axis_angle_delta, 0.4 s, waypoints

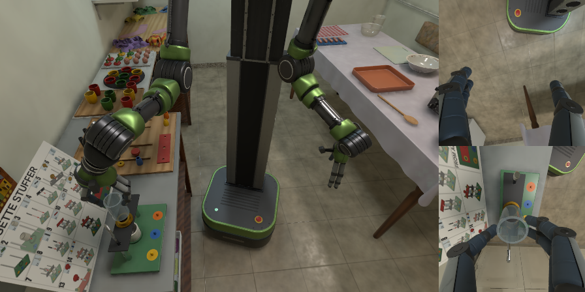R 632 -276 238, -1 1 -100, -48 88 1, 42, tips 0 -30 145, 12 29 147, -12 29 147. L 170 390 24, 0 0 -100, -100 0 0, 126, tips 0 75 145, 12 -74 147, -12 -74 147. Base. Camera 906 117 809, -68 -20 -70, -26 96 -2

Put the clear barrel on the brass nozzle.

right position: -0.1 -0.1 -0.4; rotation: 0.32 -0.93 -0.17 0.2; gripper: 2.8; thumb: 0.0 1.1 -0.2; index: 0.0 -0.8 -0.2; middle: 0.0 -0.8 -0.2
left position: 0.0 0.0 0.0
base: 0.0 0.0 0.0
